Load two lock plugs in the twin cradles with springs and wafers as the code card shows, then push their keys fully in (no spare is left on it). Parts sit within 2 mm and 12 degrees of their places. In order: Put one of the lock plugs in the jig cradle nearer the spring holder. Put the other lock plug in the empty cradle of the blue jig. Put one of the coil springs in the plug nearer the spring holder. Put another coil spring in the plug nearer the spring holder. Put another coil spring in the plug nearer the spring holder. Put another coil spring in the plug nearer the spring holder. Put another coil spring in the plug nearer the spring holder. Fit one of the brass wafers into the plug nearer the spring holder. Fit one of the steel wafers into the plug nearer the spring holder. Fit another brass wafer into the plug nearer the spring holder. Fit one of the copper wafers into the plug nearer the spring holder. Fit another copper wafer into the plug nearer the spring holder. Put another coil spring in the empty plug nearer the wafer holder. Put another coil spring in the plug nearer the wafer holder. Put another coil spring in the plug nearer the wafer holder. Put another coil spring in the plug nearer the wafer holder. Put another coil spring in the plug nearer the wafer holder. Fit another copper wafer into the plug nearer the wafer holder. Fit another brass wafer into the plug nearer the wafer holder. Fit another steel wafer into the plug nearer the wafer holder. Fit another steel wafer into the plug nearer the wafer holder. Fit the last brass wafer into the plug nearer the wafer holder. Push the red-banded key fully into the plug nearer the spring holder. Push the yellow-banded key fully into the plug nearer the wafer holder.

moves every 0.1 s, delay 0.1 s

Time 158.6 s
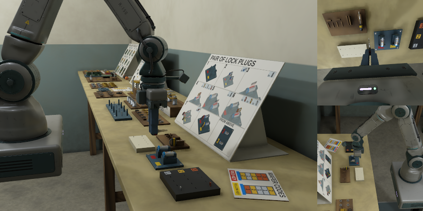C513 R495570461500600500530500405005e438444472

R484512473
R491518485
R497520494
R502516500
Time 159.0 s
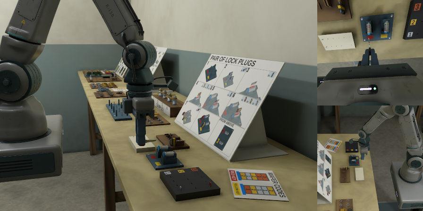C513 R489574452500600501530501404005e440445469

R503510501
R502504501
hold
hold
